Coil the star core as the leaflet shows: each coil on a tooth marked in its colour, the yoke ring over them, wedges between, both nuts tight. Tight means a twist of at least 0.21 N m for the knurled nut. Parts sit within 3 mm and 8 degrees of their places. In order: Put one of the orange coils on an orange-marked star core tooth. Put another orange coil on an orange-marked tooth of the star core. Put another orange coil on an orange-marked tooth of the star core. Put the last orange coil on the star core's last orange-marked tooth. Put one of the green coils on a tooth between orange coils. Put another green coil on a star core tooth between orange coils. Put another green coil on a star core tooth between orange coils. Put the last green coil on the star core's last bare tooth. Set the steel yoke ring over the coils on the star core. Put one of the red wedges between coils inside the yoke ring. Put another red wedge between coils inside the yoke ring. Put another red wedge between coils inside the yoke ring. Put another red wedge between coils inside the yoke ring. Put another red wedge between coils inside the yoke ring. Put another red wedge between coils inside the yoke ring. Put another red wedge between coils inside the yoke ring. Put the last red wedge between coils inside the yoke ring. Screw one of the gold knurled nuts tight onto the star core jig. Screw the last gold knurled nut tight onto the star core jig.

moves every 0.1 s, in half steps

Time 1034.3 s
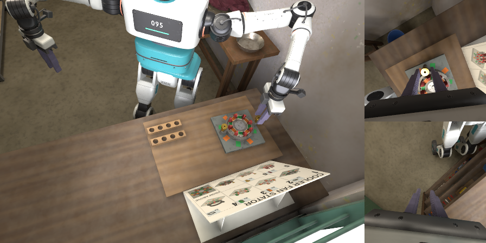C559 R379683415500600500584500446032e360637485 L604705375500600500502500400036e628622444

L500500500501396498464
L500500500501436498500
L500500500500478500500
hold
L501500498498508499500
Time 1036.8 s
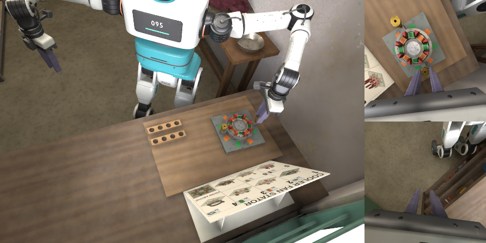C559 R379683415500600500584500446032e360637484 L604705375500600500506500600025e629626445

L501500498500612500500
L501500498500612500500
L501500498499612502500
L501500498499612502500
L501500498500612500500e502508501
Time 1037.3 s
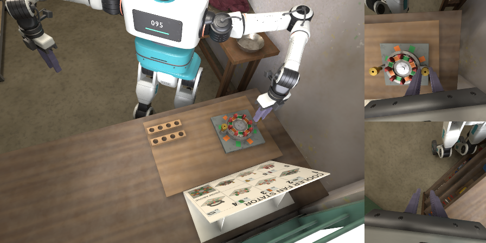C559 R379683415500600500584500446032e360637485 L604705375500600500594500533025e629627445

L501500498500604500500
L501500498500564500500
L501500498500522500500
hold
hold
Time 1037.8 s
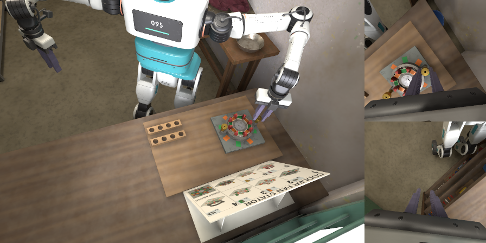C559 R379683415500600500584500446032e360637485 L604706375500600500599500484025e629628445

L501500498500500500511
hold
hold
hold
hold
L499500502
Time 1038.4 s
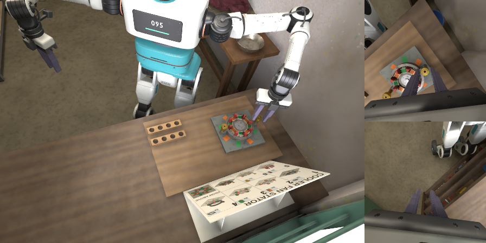C559 R379683415500600500584500446032e360637485 L604705375500600500599500484036e629628445

L499500502500474500500
L500500500500428500500
L500500500500398500500e500500500
L500500500500390500500
L500500500500390500500
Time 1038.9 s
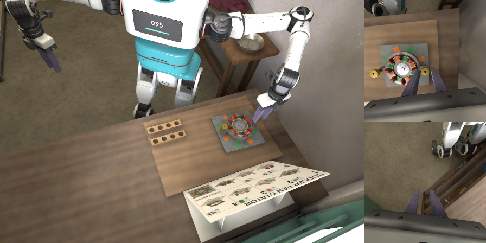C559 R379683415500600500584500446032e360637485 L604705375500600500592500539036e629628445

L500500500500388500500
L500500500500388500500e500502500
L499500502500388500500
L500500500500390500500
L500500500500390500500
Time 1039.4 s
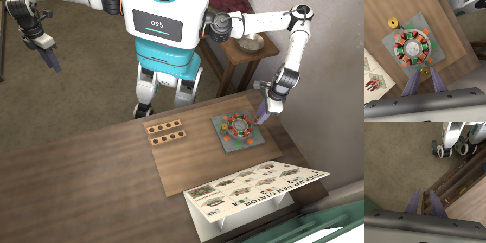C559 R379683415500600500584500446032e360637485 L604705375500600500501500600036e629626445

L500500500501388498500
L500500500501388498500e500498500
L500500500500390500500
L500500500498390499500
L500500500498388499500e498496499
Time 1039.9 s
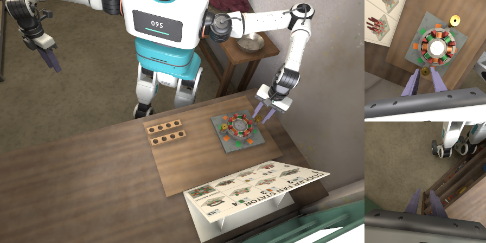C559 R379683415500600500584500446032e360637484 L604705375500600500413500550036e629625445

L500500500500388500500
L500500500500388500500
L500500500501388498500e500496500
L500500500501390498500
L500500500500390500500
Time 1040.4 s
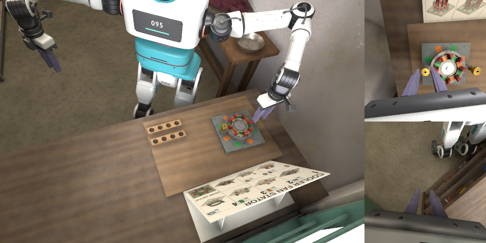C559 R379683415500600500584500446032e360637484 L604705375500600500414500449036e628624444

L500500500500388500500e500500503
L498500499498388499500
L500500500501390498500
L500500500501390498500
L500500500500388500500
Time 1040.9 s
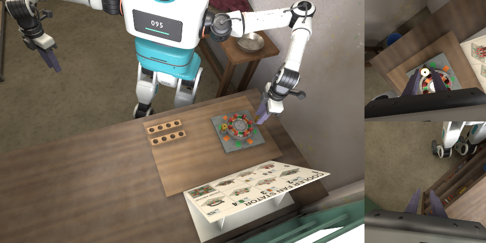C559 R379683415500600500584500446032e360637485 L604705375500600500491500400036e628622444

L500500500500388500500e499496502
L500500500500414500464
L500500500500460500500
L500500500500490500500
hold
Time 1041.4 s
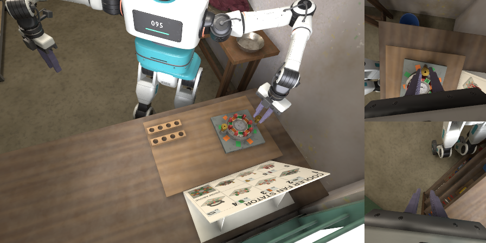C559 R379683415500600500584500446032e360637484 L604706375500600500559500419026e628621444

hold
hold
L501500498500524500500
L501500498500568500500
L501500498500596500500
L501500498500606500500e503510500
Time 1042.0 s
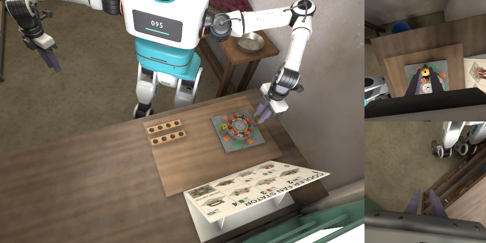C559 R379683415500600500584500446032e360637484 L604706375500600500520500402025e628621444

L501500498500608500500
L501500498500608500500
L501500498499608502500e502508501
L501500498499608502500
L501500498499606502500
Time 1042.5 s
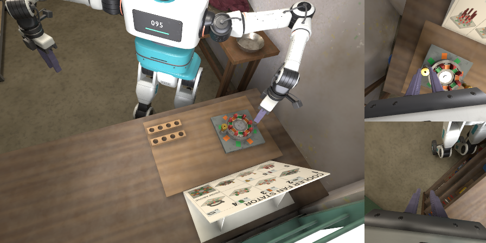C559 R379683415500600500584500446032e360637485 L604706375500600500427500431025e628623445

L501500498500606500500
L501500498500608500500e502510501
L501500498499608502500
L501500498500606503500
L501500498500606503500
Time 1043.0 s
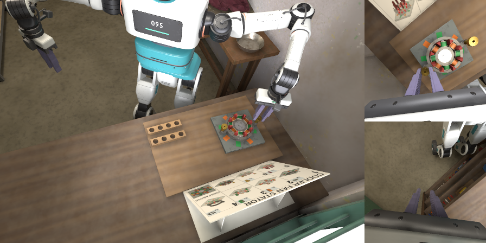C559 R379683415500600500584500446032e360637484 L604706375500600500401500515025e629625445

L501500498499608502500e502508501
L501500498499608502500
L501500498499606502500
L501500498500606500500
L501500498500606500500e502508501
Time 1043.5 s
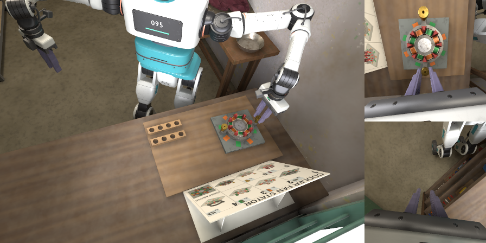C559 R379683415500600500584500446032e360637485 L604706375500600500460500592025e629626445

L501500498500608500500
L501500498500584500500
L501500498500542500500
hold
L501500498500506500500
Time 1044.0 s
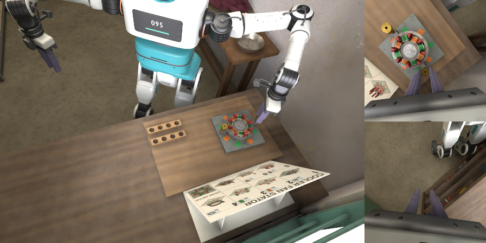C559 R379683415500600500584500446032e360637485 L604706375500600500525500597025e629627445

hold
hold
L500500500500504500513
hold
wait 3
L500500500
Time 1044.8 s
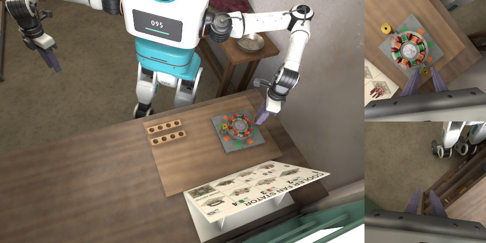C559 R379683415500600500584500446032e360637485 L604706375500600500526500597038e629627445

hold
hold
L491468496500510500540
L475440490500524500540
L444442475500556500520
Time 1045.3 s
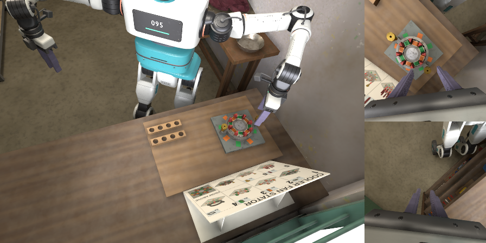C559 R379683415500600500584500446032e360637485 L601697373500600500540500592078e629627444

L416456463502588501500
L402462455502600501500
L400464454500602500500
L404464456500600500500
L408466460500594503500
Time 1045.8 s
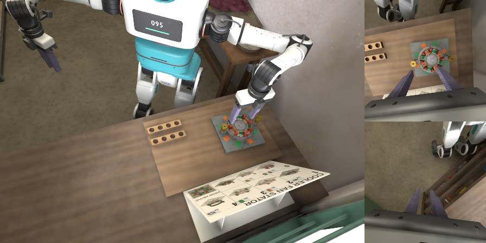C559 R379683415500600500584500446032e360637485 L577688363500600500595500531080e626639416

L429474469500574503500
L452482481500550500500e472518443
L477492491500524500500e484502471
hold
hold
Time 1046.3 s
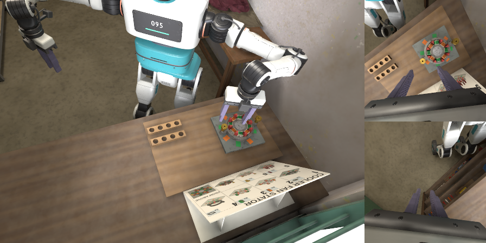C559 R379683415500600500584500446032e360637484 L566683358500600500600500490080e619644402

hold
L500500500
hold
hold
hold
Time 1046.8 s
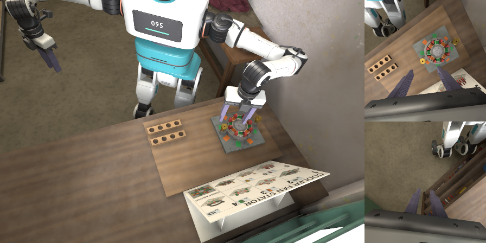C559 R379683415500600500584500446032e360637484 L566683358500600500600500491080e619644403

hold
hold
hold
hold
hold
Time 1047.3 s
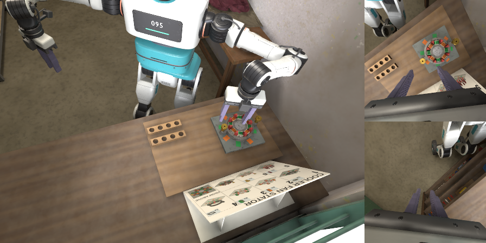C559 R379683415500600500584500446032e360637484 L566683358500600500600500491080e619644403

done
